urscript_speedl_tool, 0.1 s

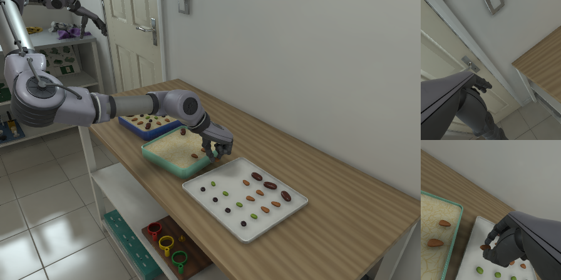R 23 530 794, 0 100 0, 91 0 41, 1, tips 15 35 125, 21 58 126, 5 43 71, -11 40 63, -27 37 57. L -574 363 1620, 0 100 0, -80 0 -60, 96, tips 15 12 123, 26 -105 124, 5 -106 125, -16 -106 122, -40 -102 103. Base. Camera 613, 0 51 86, 100 -1 0

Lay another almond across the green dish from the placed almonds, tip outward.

speedl(in_tool([0.218, -0.091, -0.002, -0.03, 0.00, -0.11]), a=5) # right
rq_move(255) # right
set_thumb([0.000, 0.000, 0.000]) # right
set_index([0.000, 0.000, 0.000]) # right
set_middle([0.000, 0.000, 0.000]) # right
set_ring([0.000, 0.000, 0.000]) # right
set_little([0.000, 0.000, 0.000]) # right
speedl(in_tool([0.000, 0.000, 0.000, 0.00, 0.00, 0.00]), a=5) # left
rq_move(0) # left
set_thumb([0.000, 0.000, 0.000]) # left
set_index([0.000, 0.000, 0.000]) # left
set_middle([0.000, 0.000, 0.000]) # left
set_ring([0.000, 0.000, 0.000]) # left
set_little([0.000, 0.000, 0.000]) # left
set_base([0.000, 0.000, 0.00])
